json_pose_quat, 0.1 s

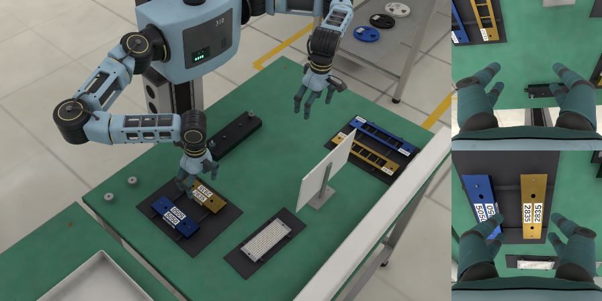R 392 -279 97, 0 0 -100, -9 100 0, 73, tips 19 -44 131, 19 45 132, -19 45 132, -19 -45 132. L 467 107 218, 0 0 -100, 2 -100 0, 80, tips 19 48 131, 19 -49 131, -19 -49 131, -19 49 131. Base. Camera 1042 -748 1108, -50 45 -74, 66 75 0
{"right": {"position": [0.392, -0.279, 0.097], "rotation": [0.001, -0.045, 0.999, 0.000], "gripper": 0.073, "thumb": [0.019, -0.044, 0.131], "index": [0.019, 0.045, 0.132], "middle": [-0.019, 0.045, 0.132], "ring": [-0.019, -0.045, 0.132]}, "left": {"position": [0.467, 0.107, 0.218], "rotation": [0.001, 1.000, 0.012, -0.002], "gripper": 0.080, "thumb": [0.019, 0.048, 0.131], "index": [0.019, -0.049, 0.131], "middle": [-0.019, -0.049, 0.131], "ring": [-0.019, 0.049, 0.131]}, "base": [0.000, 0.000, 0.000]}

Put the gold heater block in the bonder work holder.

{"right": {"position": [0.390, -0.267, 0.072], "rotation": [0.002, -0.045, 0.999, 0.001], "gripper": 0.065, "thumb": [0.019, -0.041, 0.131], "index": [0.019, 0.041, 0.132], "middle": [-0.019, 0.041, 0.132], "ring": [-0.019, -0.040, 0.132]}, "left": {"position": [0.493, 0.161, 0.182], "rotation": [0.001, 1.000, 0.023, -0.003], "gripper": 0.071, "thumb": [0.019, 0.042, 0.131], "index": [0.019, -0.044, 0.131], "middle": [-0.019, -0.044, 0.131], "ring": [-0.019, 0.044, 0.131]}}
